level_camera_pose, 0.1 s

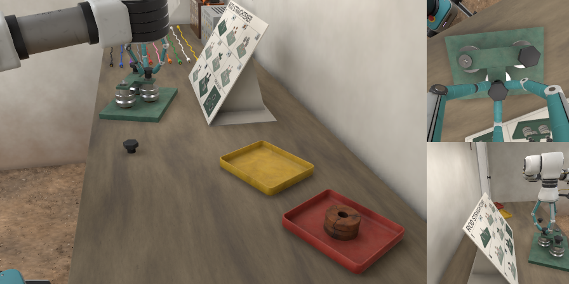R -189 354 1138, 0 100 0, 69 0 72, 26, tips 0 -19 199, 17 9 198, -17 10 199. Base. Camera 465, 0 46 89, 100 0 0
R453588535500600500569500572026t500500500i500500500m500500500 B500500500

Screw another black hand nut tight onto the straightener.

R452588535500600500599500517011t500519493i476487489m525484489
